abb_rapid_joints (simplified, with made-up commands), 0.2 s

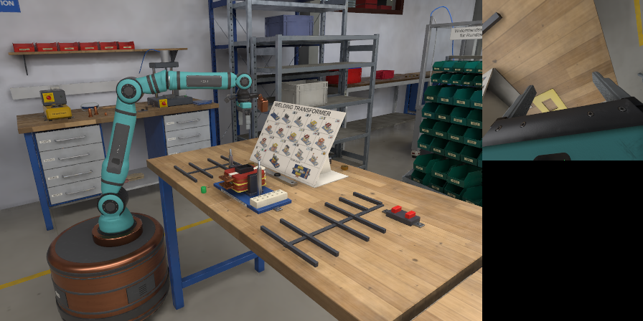R joints -4 11 81 0 88 -9, 771 55 127, -1 0 -100, -23 97 0, 110. Base. Camera 654 -1663 495, 5 95 -31, 100 -7 -3
MoveAbsJ [-4.4,11.3,81.4,0.1,87.6,-9.0], v10, fine, tool0;
g_MoveTo 110.0;
Set_base [0.0,0.0,0.0];

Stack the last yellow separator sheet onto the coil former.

MoveAbsJ [-3.2,19.0,72.6,0.1,88.1,-16.5], v400, fine, tool0;
Set_base [0.2,-0.1,0.0];
